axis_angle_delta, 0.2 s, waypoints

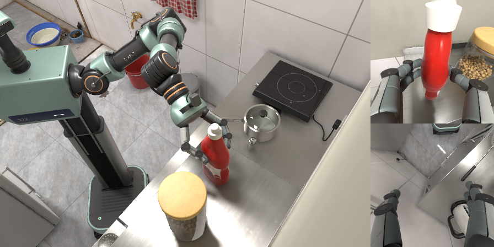R 656 -235 1214, 0 0 -100, 0 100 0, 126, tips 0 -75 146, 12 74 147, -12 74 147. L 521 597 1642, 78 45 -44, 50 -87 0, 44, tips 0 34 145, 12 -26 146, -12 -27 147. Camera 874 531 2272, -57 1 -82, 11 99 -7

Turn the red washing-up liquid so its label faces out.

right position: 0.1 -0.1 0.0; rotation: 0.76 -0.65 0.00 0.1
left position: 0.0 -0.1 0.2; rotation: 0.04 -0.02 -1.00 9.0; gripper: 2.9; thumb: 0.0 -2.0 -0.5; index: 0.0 1.6 -0.4; middle: 0.0 1.5 -0.5
